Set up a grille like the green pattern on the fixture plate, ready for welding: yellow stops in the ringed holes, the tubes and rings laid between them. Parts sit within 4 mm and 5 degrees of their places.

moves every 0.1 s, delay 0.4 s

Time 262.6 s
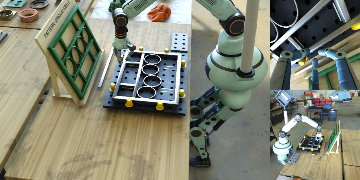C541 R478748595500600500402500482021t500479644i515508642m485508642e554644604

R480525514500509501500m499501500
R490530507500504501500
R496526502
R499518500
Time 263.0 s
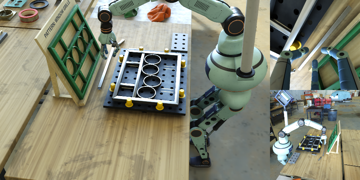C541 R460751607501600500401501510041t500471647i525514647m475514646e543662610

R500509500
hold
hold
hold
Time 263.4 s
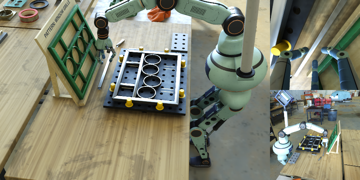C541 R458762609500600500401500514042t500471647i525515647m475515646e540669611

R500506500
R500511500
R500515500
R500515500
R500513500
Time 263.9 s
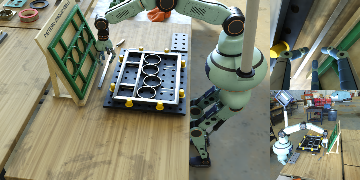C541 R458763609500600500401500514042t500471647i525515647m475515646e539670611

R500511500
hold
R500502500
hold
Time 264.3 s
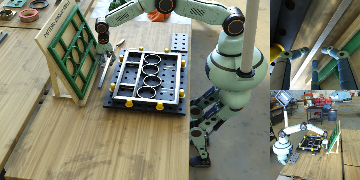C541 R458769609500600500401500514042t500471647i525515647m475515646e538673611

hold
Rt500512500i490494500m510494500
hold
Rt500512500i489494500m510494500
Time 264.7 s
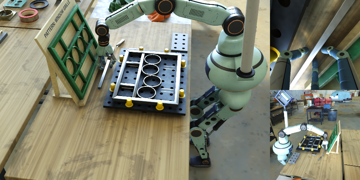C541 R458772609500600500401500514042t500471647i525515647m475515646e538675611

Rt500501500i495497500m505497500
Rt500506497i494496497m505497497
Rt500516492i484489490m517489490
Rt500524487i476484482m525485482
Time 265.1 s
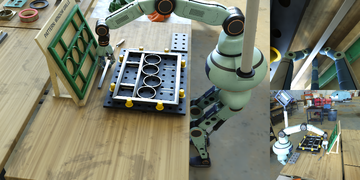C541 R458772609500600500401500514023t500481647i517510647m483510647e538675611

Rt500524487m521485485
R500495500t500525486i487485489m512485490
R500487500t500523488i489485490m510485491
R500476500i485487488m514487489
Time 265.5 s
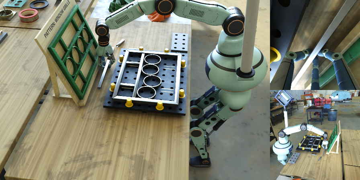C541 R458772609500600500401500514013t500482647i509509644m491509644e538675611

R501466499t500522489
R502459499500499500500t500521489i486487489m513488490
R505457498500496500500t500520490i487487490m512488490
R511466495500490500500i488488490m511488491
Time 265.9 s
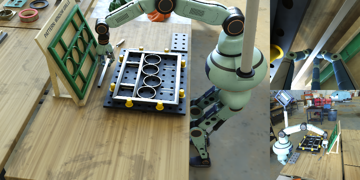C541 R458768609500600500401500514009t500482647i506508643m494508643e538674611

R518480492500483500500t500519491i489488491
R522491490500478500500m510489492
R523497489500477499500t500518491i490489492
R523498489500476499500m509490493
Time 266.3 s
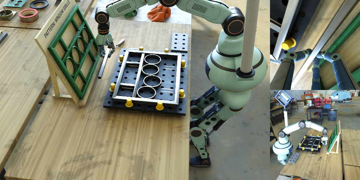C541 R459751608499600500400499509009t500482647i506508643m494508643e542664610

R523499490500477500500t500517492i491490493
R523499490500477500500m508490494
R523499489500477499500i492490493
R523499489500477499500t500516492i492490494m507491494
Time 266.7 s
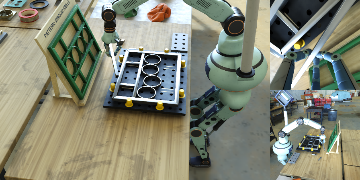C541 R470748604499600500404499473010t500482647i506508643m494508643e549650608

R523499490500478500500
R524499490500477500500i493491494
R524499490500477500500t500515493m506491495
R523499489500477499500
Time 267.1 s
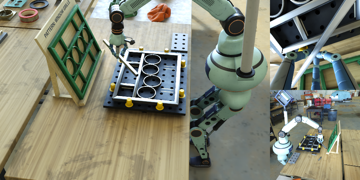C541 R480748599499600500419499441010t500482647i506508643m494508643e555642606

R523499489500477499500
R523499490500477500500
R523499490500478500500
R523499489500477499500
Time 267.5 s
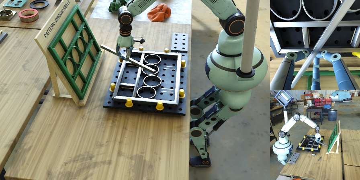C541 R490748595499600500444499417010t500482647i506508643m494508643e561636605

R523499489500477499500
R523500490500477500500
R523499490500477500500
R523499490500477500500
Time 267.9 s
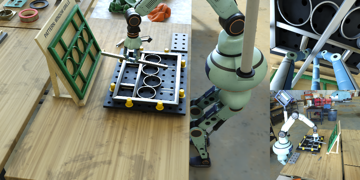C541 R499748591499600500471499404010t500482647i506508643m494508643e565632604

R524499489500477500500i493491495m506492495
R524499489500477500500
R523499490500477499500
R523499490500477499500
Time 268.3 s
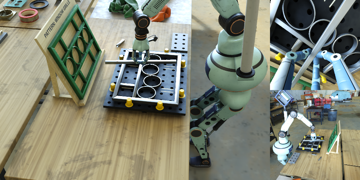C541 R509748586499600500506500400010t500482647i506508643m494508643e571627602

R523500490500478500500
R523500489500478500500
R524499489500477499500
R523499490500477499500
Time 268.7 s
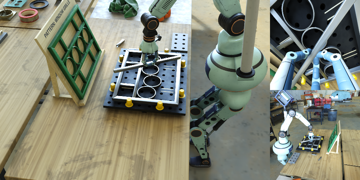C541 R519748582499600499540500408010t500482647i506508643m494508643e576624601

R523499490500477500500
R523499489500477500500
R523499489500477500500
R520504491500480500500
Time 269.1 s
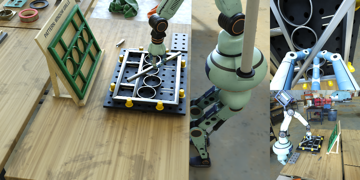C541 R529748577500600500569500427010t500482647i506508643m494508643e582621600

R517510493500484500500t500514493i494492495m505492496
R511515495500489500500
R505516498
R501512500
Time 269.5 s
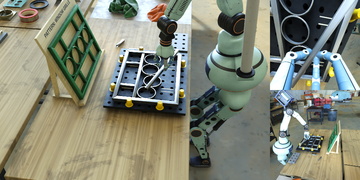C541 R539749573499600500589501455010t500482647i506508643m494508643e587618599

R500505500
R500500500500500500500
hold
hold
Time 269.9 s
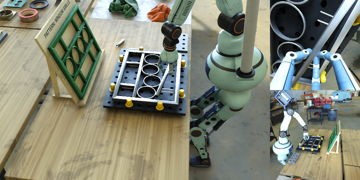C541 R543755571499600500594501467010t500482647i506508643m494508643e585619597

R500500501500500501500
R500501501501499503500
R500501501501499503500
R501502501501499502500
R500504501501500502500
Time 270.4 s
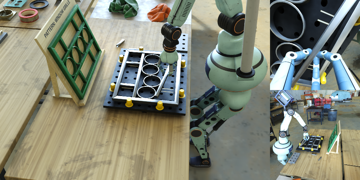C541 R543756571499600500595501467010t500482647i506509643m494508643e584620596

R500505500
R500505500
R500505500
R500505500
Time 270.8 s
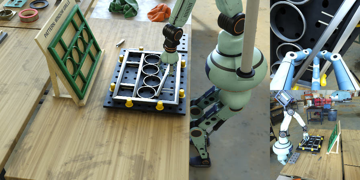C541 R543757571495600501595505469010t500482647i506509643m494508643e583620596

R500505500
R500504500
R499504500500499500500
R498503501500498500500
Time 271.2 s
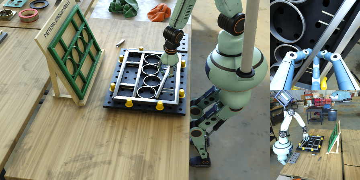C541 R543760571495600501595506468010t500482647i506509643m494508643e581622595

R496501501500497500500
R494499501500497500500
R494499501500497500500
R495499501500497500500
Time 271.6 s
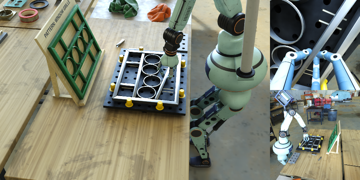C541 R543762571495600501595505469010t500482647i506509643m494508643e580623594

R495500501500497500500
R494500501500496500500
R494500501500496500500
R494500501500497500500
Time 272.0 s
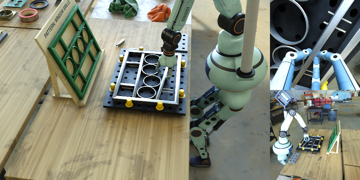C541 R541762572495600501596505474010t500482647i506508643m494509643e579623594

R495500501500497500500
R495500501500497500500t500515493i493491494m506491495
R494500501500497501500
R494500501500497501500
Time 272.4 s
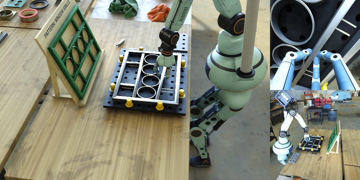C541 R538762572495600501598505478010t500482647i506509643m494509643e578624594

R494500501500497500500
R496500501500497500500
hold
R499500500
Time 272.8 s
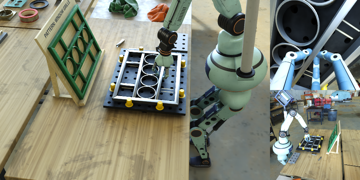C541 R536762573494600501598506483010t500482647i506509643m494509643e577624595

hold
hold
Rt500508497i497495498m503496498
Rt500501500i499500500m501500500
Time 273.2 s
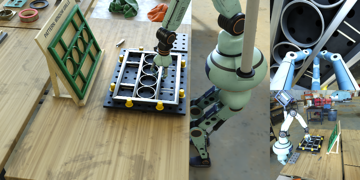C541 R535762573494600500599506487010t500482647i506509643m494509643e576625595

Rt500498500i502501500m498501500
R500501500t500496500i504502500m496502500
Rt500494499i508502501m493502501
Ri511502502m489502502
Rt500497499i510501502
Rt500501500i506501502m493501502
R500495500i504500502
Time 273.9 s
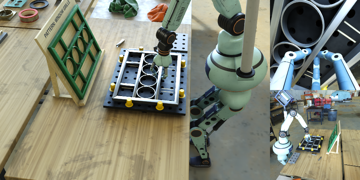C541 R534762573494600500599506487018t500478647i510511644m490511643e576625595

R500487500i504500502m497500502
R498477504500502500500i502500501m498500501
R496468510499505499500i501500500
R491471520499511499500
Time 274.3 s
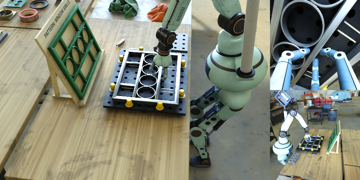C541 R534762573494600500599506487029t500476647i518512646m481512646e577624595

R486483532499519499500
R481495541499524499500
R477499548499528499500
R477500551499530499500
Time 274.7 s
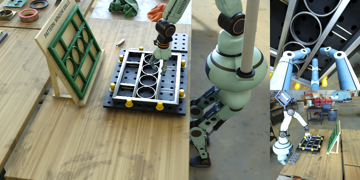C541 R533751576494600500598505481031t500477647i520512647m479512647e583620598

R477500552500530499500
R477500552500530499500
R476501552500531499500
R477501551500530499500
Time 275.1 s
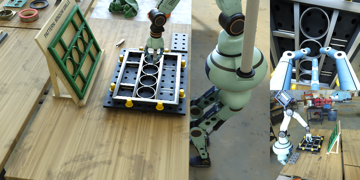C541 R524748594496600499584503446031t500477647i520512647m479512647e583620605

R477500551500529499500
R478500550500529499500
R478501550501529499500
R479504546501527499500
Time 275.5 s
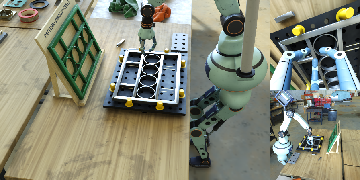C541 R514749617498600499551500414031t500477647i520512647m479512647e577623613

R482509539501523500500
R487519527501516500500
R493529515500509500500
R497531507500504500500
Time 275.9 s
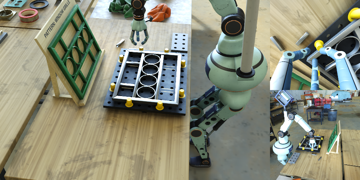C541 R504749639500600499510499400031t500477647i520512647m479512647e570629622

R499525502
R501515500
R501507499
R500501500
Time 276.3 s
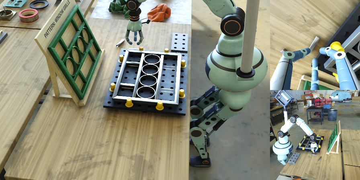C541 R499760650500600499488499401031t500477647i520512647m479512647e561639630

hold
hold
R500504500t500494500i505503500m495503500
R500509500501500501500
